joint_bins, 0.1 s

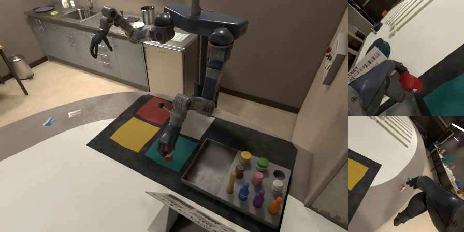R joints 82 77 -44 102 77 -100 8, 419 -422 389, 0 0 -100, 100 0 0, 96, tips 15 -12 123, 21 106 124, 4 106 125, -13 107 122, -28 104 102. L joints 15 37 -4 89 4 -88 -1, 587 299 193, 1 0 -100, -99 -16 -1, 45, tips 15 -17 124, 24 -76 125, 6 -77 125, -10 -43 56, -22 -42 50. Torso joints 791. Base. Camera 1011 797 989, -51 -53 -67, -69 72 -4

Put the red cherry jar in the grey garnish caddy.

128 128 128 128 128 128 128 255 128 128 128 128 128 128 128 128 128 128 128 128 128 128 128 135 124 131 136 129 123 122 80 128 128 128 128 128 128 128 128 128 128 128 128 128 128 128 128 128 128 128
